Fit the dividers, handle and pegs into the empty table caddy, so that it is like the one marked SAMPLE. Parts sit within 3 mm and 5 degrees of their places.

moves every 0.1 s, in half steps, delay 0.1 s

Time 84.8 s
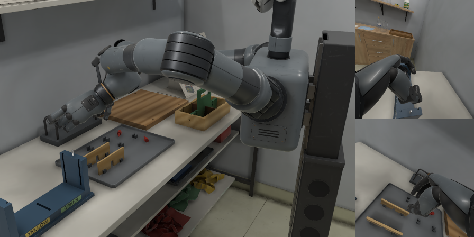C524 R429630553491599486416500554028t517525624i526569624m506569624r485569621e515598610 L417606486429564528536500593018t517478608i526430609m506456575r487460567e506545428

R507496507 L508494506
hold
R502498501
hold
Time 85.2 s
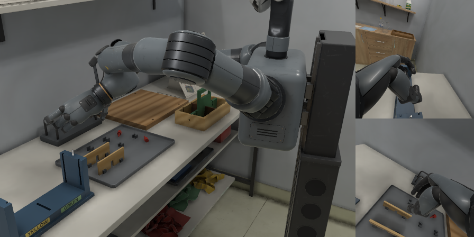C524 R430629554491599486416500554028t517525624i526569624m506569624r485569621e516598611 L417605487428564528536500593018t517478608i526430609m506456575r487460567e505545429

hold
hold
hold
Rt500499500
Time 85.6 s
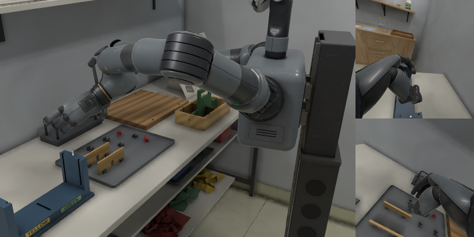C524 R430629554491599486416500554028t517525624i526569624m506569624r485569621e516598611 L417606487429564528536500593018t517478608i526430609m506456575r487460567e505545429

Rt500494501i501507502m500504501r500498499
Rt500482502i502517503m500514503r501484490
Rt500471500i503530501m500527502r502474473
Rt500471498i503529498m500530500r501474455
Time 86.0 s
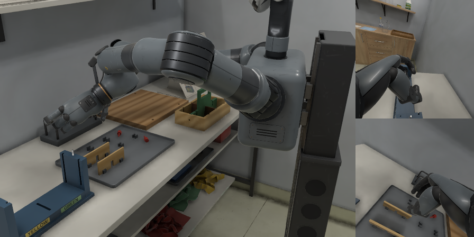C524 R430630554491599486416500554048t517514625i527580627m506577626r486560616e516598611 L417606487429564528536500593018t517478608i526430609m506456575r487460567e505545429

Rt500478496i502519496m500525497r500487459
Ri501509497m500514498r500497474
hold
Rr500500495
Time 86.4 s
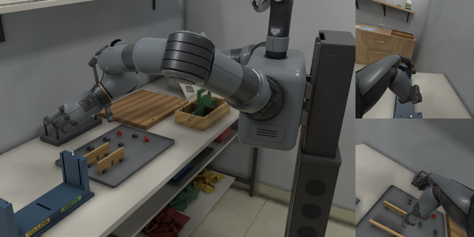C524 R430629554491599486416500554096t517488622i529605624m506606625r487541570e515598611 L417605487429564528536500593018t517478608i526430609m506456575r487460567e505545429

hold
R502500501
hold
hold
hold
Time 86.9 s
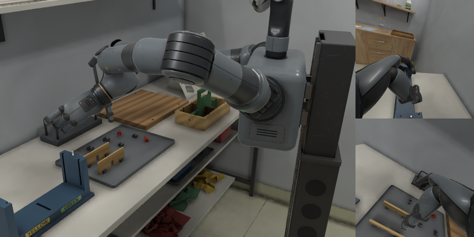C524 R430630554491599486416500554096t517487622i529606623m506607625r487541567e516598611 L417605487429564528536500593018t517478608i526430609m506456575r487460567e505545429

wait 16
R500500500t500501501i500499501m500499500
R500504500t500503501i500497501m500496499
R502506501
R502510504t500505502i500499501m500499500
R504512505t500504502i500501500m500499501
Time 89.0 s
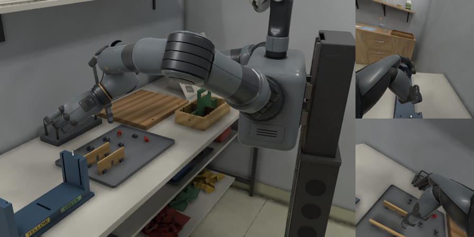C524 R430631554491599486416500554095t517491623i528600625m506603624r487541567e516598611 L417605487429564528536500593018t517478608i526430609m506456575r487460567e505545429

R504514505t500506501i500500499m500496501
R504514505i500495500m500495500
R504514505t500503500
R504514505i500495500m500496500
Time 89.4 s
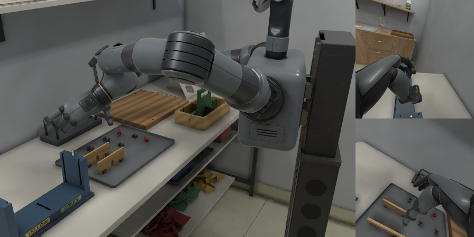C524 R431634555491599486416500554087t517496624i528598625m506599625r487541567e517600613 L417605487429564528536500593018t517478608i526430609m506456575r487460567e505545429

R502516504t500503500i500495500m500495500
R502516504t500506500
R504514505t500495499i500496500m500495500
R504514505t500491498i500495500m500495500
